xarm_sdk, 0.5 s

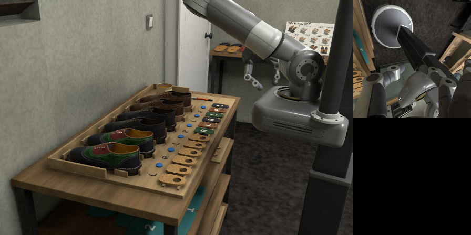R 214 -188 244, -52 25 -82, -84 -32 44, 37, tips 0 -31 176, 30 125 157, 0 29 178, -30 125 157. Base. Camera -135 1151 641, 46 -80 -39, -86 -50 2
arm.set_servo_cartesian([213.6, -187.7, 244.2, 151.7, 22.0, -80.3])
arm.set_gripper_position(207)
arm.move_thumb(0.0, -31.1, 175.6)
arm.move_index(30.3, 124.7, 156.8)
arm.move_middle(0.0, 29.3, 177.9)
arm.move_ring(-30.3, 124.7, 156.8)
base.move(0.0, 0.0, 0.0)

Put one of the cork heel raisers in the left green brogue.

arm.set_servo_cartesian([262.4, -159.4, 224.0, 172.7, 41.7, -29.9])
arm.set_gripper_position(210)
arm.move_thumb(0.0, -31.6, 175.7)
arm.move_index(30.3, 124.5, 157.1)
arm.move_middle(0.0, 29.4, 177.5)
arm.move_ring(-30.3, 124.8, 156.7)
base.move(-0.1, 0.0, 0.0)
